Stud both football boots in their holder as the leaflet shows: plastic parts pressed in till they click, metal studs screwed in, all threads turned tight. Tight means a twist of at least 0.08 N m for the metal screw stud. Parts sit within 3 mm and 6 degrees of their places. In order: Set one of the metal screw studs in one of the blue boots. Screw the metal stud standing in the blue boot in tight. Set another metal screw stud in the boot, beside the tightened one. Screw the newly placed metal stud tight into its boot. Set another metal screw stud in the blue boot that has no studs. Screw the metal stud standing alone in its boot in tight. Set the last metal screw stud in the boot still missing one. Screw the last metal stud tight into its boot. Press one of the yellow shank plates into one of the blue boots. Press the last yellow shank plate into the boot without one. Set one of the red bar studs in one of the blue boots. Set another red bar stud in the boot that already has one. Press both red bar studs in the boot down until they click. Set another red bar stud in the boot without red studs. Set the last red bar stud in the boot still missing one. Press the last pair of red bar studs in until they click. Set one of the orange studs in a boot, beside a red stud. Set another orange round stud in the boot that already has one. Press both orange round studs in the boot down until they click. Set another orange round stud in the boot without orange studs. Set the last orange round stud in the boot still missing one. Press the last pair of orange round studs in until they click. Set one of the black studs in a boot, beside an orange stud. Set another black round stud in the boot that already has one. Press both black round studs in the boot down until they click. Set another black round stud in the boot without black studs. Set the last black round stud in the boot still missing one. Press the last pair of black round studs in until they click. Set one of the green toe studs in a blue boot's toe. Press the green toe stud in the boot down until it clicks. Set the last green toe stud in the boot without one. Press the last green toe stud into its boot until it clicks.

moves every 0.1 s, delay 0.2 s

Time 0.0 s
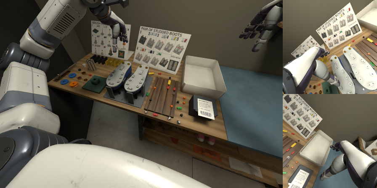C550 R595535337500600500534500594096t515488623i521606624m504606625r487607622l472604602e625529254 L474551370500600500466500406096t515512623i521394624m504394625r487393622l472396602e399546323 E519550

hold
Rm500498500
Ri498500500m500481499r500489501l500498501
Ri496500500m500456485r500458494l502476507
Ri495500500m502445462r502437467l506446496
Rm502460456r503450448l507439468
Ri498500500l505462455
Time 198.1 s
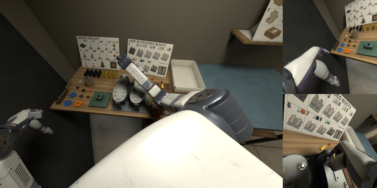C554 R491636390500600500572500569004t516533624i516559625m506545562r490543556l478542551e531618321 L389605286496598520568518429096t515512623i521394624m504394625r487393622l472396602e412626206 E461554

R499500500
Rt501505499i501495499
R500499500t501500500i500499500
Rt500498500i500502500
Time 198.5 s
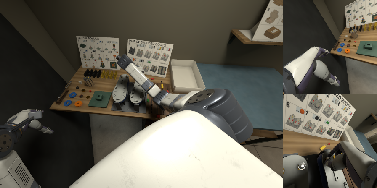C554 R491636390500600500573500569004t516533624i516559625m506545562r489543556l478542551e531618321 L389605286496598520568518429096t515512623i521394624m504394625r487393622l472396602e412626206 E460554

R500498500t500496500i499504500e497501498
R500498500500488500500
R500499500500466500500
R501500500500448500500i500502500m500499505r500498504l500498504
R501500500500441500500m500499504r500499503l500499503
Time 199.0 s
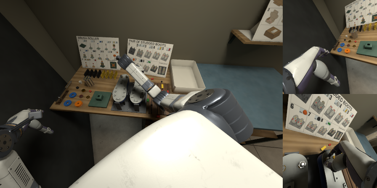C554 R491635390500600499559500581010t516529624i515564626m506545562r489543556l478542551e535619320 L389605286496598520568518429096t515512623i521394624m504394625r487393622l472396602e412626206 E460554

R501500500500439501500m500499507r500498507l501498505
R500500500500439501500m500500504r500499504e559485504
R499500500500439501500m500500503r500500504l500500502
R499499500499439501500m500500502r500500502l500500502
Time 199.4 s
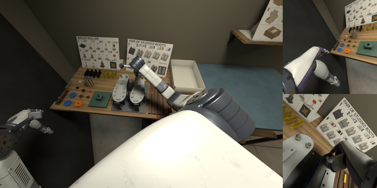C554 R491635390501600499493501600010t516529624i515565626m506543568r490541561l478540555e551619319 L389605286496598520568518429096t515512623i521394624m504394625r487393622l472396602e412626206 E460554

R500499500499439501500m500500502r500500502
R501499501499439501500m500500502r500500502e518473519
R500499501499439502500m500500502r500500502l501500502
R499499501499439502500m500500502
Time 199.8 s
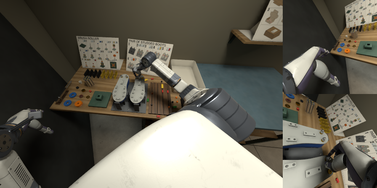C554 R491635389502600500423502563011t516529624i515565626m507543571r490541564l478539558e568609324 L389605286496598520568518429096t515512623i521394624m504394625r487393622l472396602e412626207 E460554

R500499502499439502500m500500502r500499501
R499499501499440501500
R499499500499440501500
R499499500499439501500
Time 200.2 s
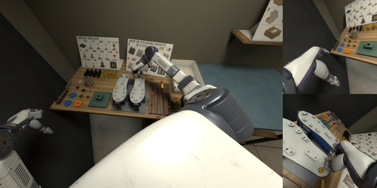C554 R491635390501600500401501487010t516529624i515565626m507543573r490540566l479539559e566601333 L389605286496598520568518429096t515512623i521394624m504394625r487393622l472396602e412626207 E460554

R500499500499451500500
R500498500499473500500
hold
hold
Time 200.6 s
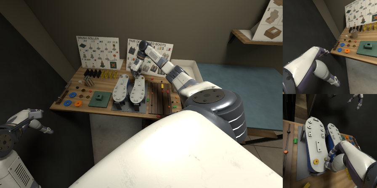C554 R491635390500600500434500425010t516529624i515565626m507543574r490540566l479539559e548592343 L389605286496598520568518429096t515512623i521394624m504394625r487393622l472396602e412626206 E460554

hold
R499501500t499505500i500494500
R499502500
R499502500i501494500
